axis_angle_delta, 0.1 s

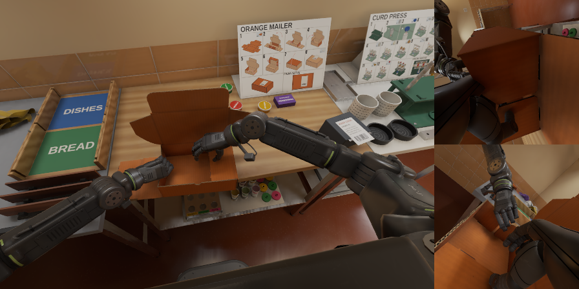R 459 -37 85, 4 25 -97, 15 96 25, 45, tips 13 12 104, 18 70 105, 4 70 105, -10 70 102, -22 69 93. L 490 108 49, 84 -18 -51, 16 98 -7, 0, tips 16 -33 91, 16 -45 91, 5 -38 52, -9 -36 47, -18 -35 42. Base. Head -10 54. Camera 123 -12 623, 58 -10 -81, -17 -98 0

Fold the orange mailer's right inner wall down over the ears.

right position: 0.0 -1.7 3.4; rotation: 0.86 -0.19 -0.48 5.4; gripper: 5.2; thumb: -0.1 -0.5 0.0; index: 0.0 0.4 0.0; middle: 0.0 0.4 0.0; ring: 0.0 0.4 0.0; little: -0.1 0.4 -0.1
left position: 0.0 -0.1 -0.3; rotation: -0.05 -0.96 -0.28 1.0; thumb: -0.1 -1.9 -1.4; index: 0.4 1.7 -1.3; middle: 0.0 0.0 0.1; ring: 0.0 0.1 0.0; little: 0.0 0.0 0.0
base: 0.0 0.0 0.0
